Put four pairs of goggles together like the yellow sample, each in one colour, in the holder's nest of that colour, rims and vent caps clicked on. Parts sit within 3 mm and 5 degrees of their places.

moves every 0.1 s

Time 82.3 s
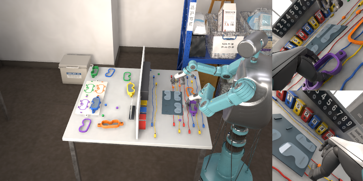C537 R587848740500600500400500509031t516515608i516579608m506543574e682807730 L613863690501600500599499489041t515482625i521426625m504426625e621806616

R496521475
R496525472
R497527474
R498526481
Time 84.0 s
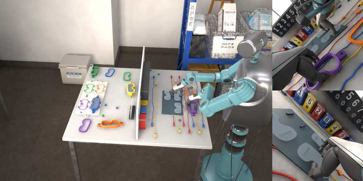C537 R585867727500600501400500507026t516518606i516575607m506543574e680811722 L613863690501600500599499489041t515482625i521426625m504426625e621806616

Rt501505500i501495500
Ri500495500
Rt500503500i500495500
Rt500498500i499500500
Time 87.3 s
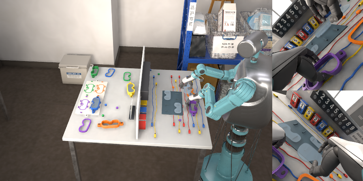C537 R602846724500600500400500507019t517523606i517570608m506544567e696814728 L613863690501600500599499489041t515482625i521426625m504426625e632812614

L497492493500503500500e489499491
L493485485500508500500e480499479
L487483470500516500500e472500459
L482485458500522500500e467497441
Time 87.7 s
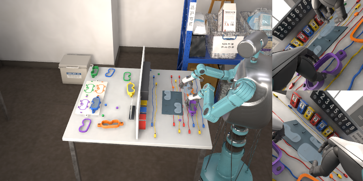C537 R602846724500600500400500507019t517523606i517570608m506544567e696814728 L610858684501600500597499477041t516482625i521426625m504426625e625812605

L478486449500527501500e464490429
L477486447500529500500e466481425
L478488446500528500500e470472424
L477488445500527500500
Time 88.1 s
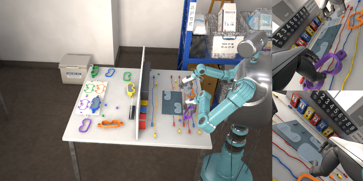C537 R602846724500600500400500507019t517523606i517570608m506544567e696814728 L601853663500600501581501441041t516482625i521426625m504426625e611805575

L476489445499525500500
L476490445499522500500
L476492445500518500500
L476494444500515499500
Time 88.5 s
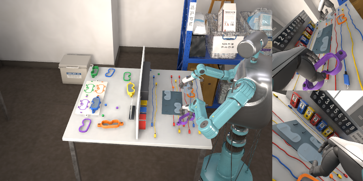C537 R602846724500600500400500507019t517523606i517570608m506544567e696814728 L591848640499600500558501418041t516482625i521426625m504426625e606787547

L476494444500512499500
L476496444500510500500
L476497444500506500500
L476498444499503500500
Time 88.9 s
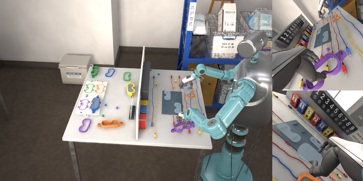C537 R602846724500600500400500507019t517523606i517570608m506544567e696814728 L582847616500600500545501411041t516482625i521426625m504426625e611769531

L476499445
L476500446500501500500
L478500448
L480500453
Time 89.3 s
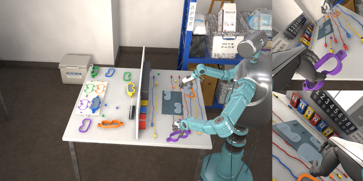C537 R602846724500600500400500507019t517523606i517570608m506544567e696814728 L572846594499600500544501410041t516482625i521426625m504426625e616758524

L485500465
L490500477
L495500488
hold
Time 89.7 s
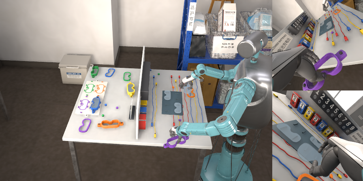C537 R602846724500600500400500507019t517523606i517570608m506544567e696814728 L567846583499600500544500410041t516482625i521426625m504426625e618756522

hold
hold
B498502498
B493508493
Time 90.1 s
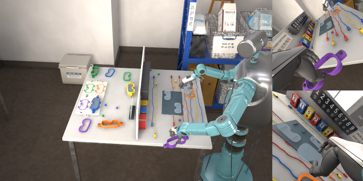C537 R602847724500600500400500508019t517523606i517570608m506544567e697814727 L567846583500600500544500410041t516482625i521426625m504426625e618756522

Rt501501500i501495498 B486517486
L501500498 B479526479
B473534472
B469541467
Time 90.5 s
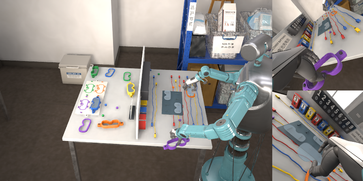C537 R610846717500600500401500513019t518522607i517570608m506544567e705814714 L567846578500600500538500408041t516482625i521426625m504426625e614756514

B465546462
B462550459
B460552458
B460552457
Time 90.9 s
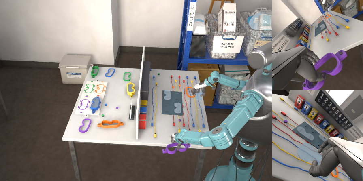C537 R626846700500600500403500525019t518522607i517570607m506544567e719814686 L566846567500600500527500404041t516482625i521426625m504426625e605756498

B461551458
B463548461
B467543464
Rt499502499 B471537469
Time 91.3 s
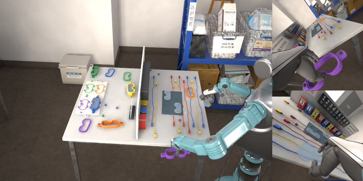C537 R639846681500600500407500537019t518522607i517570607m506544567e730814657 L563846557500600500515500401041t516482625i521426625m504426625e594756484

B476530475
B482522481
B490514488
B496506495
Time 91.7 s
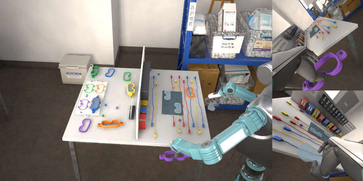C537 R645846672500600500409500543019t517522607i517570608m506544567e734814641 L562846552500600500509501400041t516482625i521426625m504426625e588756477

B500506496
B501513492
B501523485
B501532478
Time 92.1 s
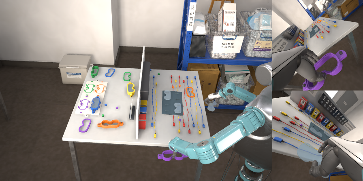C537 R644846670500600500411500545019t517522607i517570608m506544567e732814637 L558846552499600500507500400041t516482625i521426625m504426625e582756476

B501541472
B502549467
B503555462
B503560458
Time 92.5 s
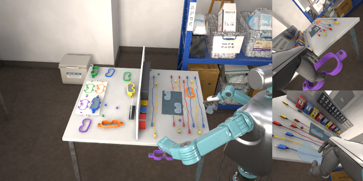C537 R639846662500600500415500553019t517522607i517570608m506544567e725814620 L542846553500600500497500400041t516482625i521426625m504426625e559756475

B503563456
B504566454
B504568453
B504569453
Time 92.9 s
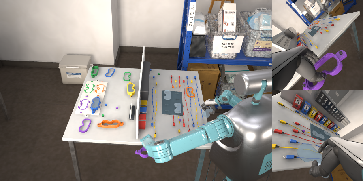C537 R632846651500600500424500565019t517522607i517570608m506544567e711814598 L521846557500600500483500401041t516482625i521426625m504426625e527756478

B504568453
B504566454
B504562457
B503557460
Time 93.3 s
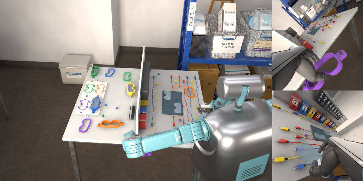C537 R623846642500600500433500574019t517522607i517570608m506544567e694814578 L500846564500600500469500405041t516482625i521426625m504426625e495756484

B503552464
B502545469
B502538474
B501529480
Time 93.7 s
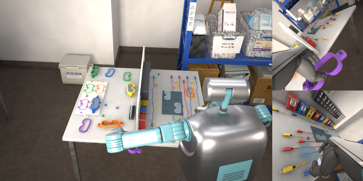C537 R616846636500600500441500581019t517522607i517570608m506544567e681814566 L486846570500600500460500408041t516482625i521426625m504426625e473756492

B500520486
B500511492
B500505496
B501507495
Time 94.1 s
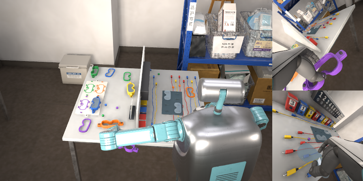C537 R614846634500600500443500582019t517522607i517570608m506544567e677814562 L482846573500600500458500409041t516482625i521426625m504426625e467756495

B502515488
B502525480
B503534473
B504542468
